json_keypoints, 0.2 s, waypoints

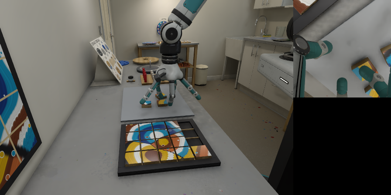R 527 83 71, 2 -1 -100, 33 -94 2, 56, tips 0 -36 146, 108 -35 133, 21 29 146, -21 29 146, -112 -36 130. Camera 451 714 364, 23 -88 -41, -97 -24 -4
{"arm": {"points": [524.1, 84.7, 191.0, 514.0, 119.1, 70.3, 539.4, 47.4, 71.7], "thumb": [0.0, -36.2, 146.5], "index": [108.4, -35.4, 133.3], "middle": [20.8, 29.4, 146.3], "ring": [-21.1, 28.9, 146.2], "little": [-112.4, -36.1, 129.6]}}

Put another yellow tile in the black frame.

{"arm": {"points": [559.5, 18.6, 177.4, 549.5, 52.4, 56.6, 574.8, -18.8, 58.3], "thumb": [0.0, -36.9, 146.6], "index": [111.7, -36.4, 130.1], "middle": [21.0, 28.7, 147.2], "ring": [-21.3, 28.7, 146.1], "little": [-112.5, -36.1, 129.5]}}
